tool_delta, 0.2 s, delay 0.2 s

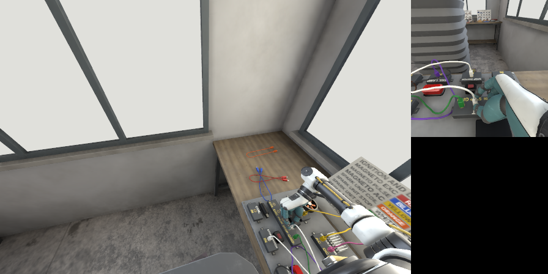R 363 684 221, -8 80 -60, -99 -1 11, 0, tips 14 38 123, 25 56 125, 7 45 63, -10 43 56, -22 42 51. Base. Camera 738, -1 63 77, 100 1 0

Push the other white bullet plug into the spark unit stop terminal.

R500500499500500500500t504510497i496487494m500500501r500500500l500500500 B500500500
